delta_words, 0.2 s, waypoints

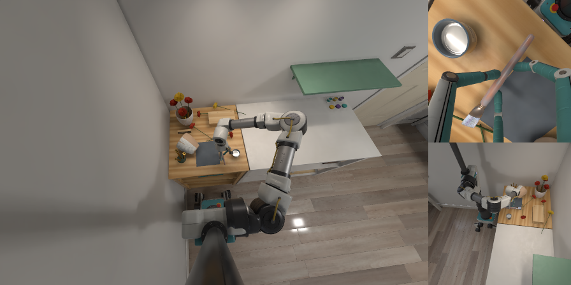R 63 993 360, 11 99 -3, -96 10 -27, 35, tips 0 -4 198, 26 16 199, -34 16 200. Base. Camera 1853, 0 91 42, 100 0 0

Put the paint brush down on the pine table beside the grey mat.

R left 4 down 44 away 4 tipaway 1 cw 7 tipleft 3 open 2t500518492i499484498m498490499 B500500500
